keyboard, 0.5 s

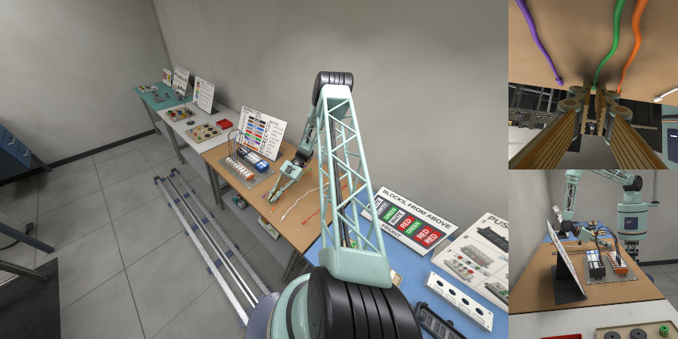R 108 835 616, -60 50 -62, 72 0 -70, 8. Base. Head -20 44. Camera 861, 0 70 72, 100 0 0

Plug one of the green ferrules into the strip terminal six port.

> a12 r62 s32 k2 q4 l6 x8
